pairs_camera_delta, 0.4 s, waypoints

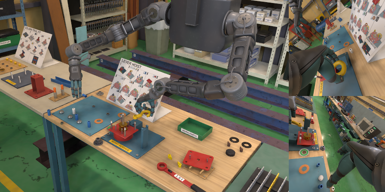R -360 -30 1615, -1 89 46, 17 46 -87, 96, tips 15 -12 123, 21 106 124, 4 106 125, -13 107 122. L 6 91 1597, -1 89 46, 89 22 -41, 51, tips 15 -11 124, 24 -76 125, 7 -78 125, -10 -42 56. Base. Camera 947, 2 -89 -46

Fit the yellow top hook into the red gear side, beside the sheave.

R: position x=+0 y=+0 z=+0 | L: position x=-45 y=-6 z=+35 rotation rx=+0.2 ry=-14.8 rz=-7.6 grip=-15 thumb thumb_x=+1 thumb_y=-18 thumb_z=-2 index index_x=-1 index_y=+11 index_z=-2 middle middle_x=+0 middle_y=+8 middle_z=-2 ring ring_x=+0 ring_y=+0 ring_z=+0 | base forward=+0 left=+0 turn_left=+0.0
